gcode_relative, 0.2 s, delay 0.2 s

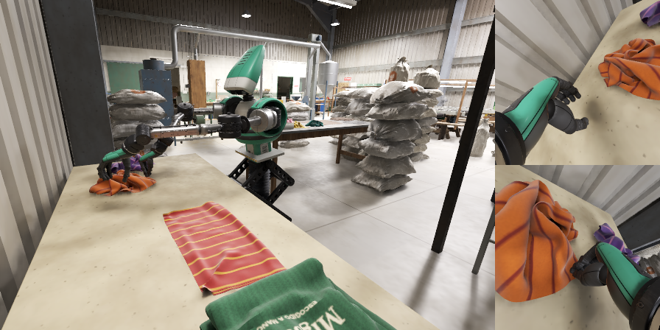R 616 -78 843, 3 -2 -100, 81 -58 3, 0, tips 14 47 123, 22 49 125, 4 47 125, -12 47 122, -28 49 109. L 757 204 941, 14 -10 -99, -80 57 -17, 46, tips 15 -16 124, 21 -77 126, 4 -77 125, -13 -77 122, -28 -79 109. Base. Camera 755 1227 1268, -47 -83 -29, -87 49 1

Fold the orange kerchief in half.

T1 G91 G1 X0.5 Y-0.1 Z7.8
T1 M100 (thumb) -4.6 -37.9 21.9
T1 M100 (index) 3.1 23.4 11.9
T1 M100 (middle) -1.6 14.6 6.0
T1 M100 (ring) 0.0 3.5 0.0
T1 M100 (little) -0.1 3.5 -0.5
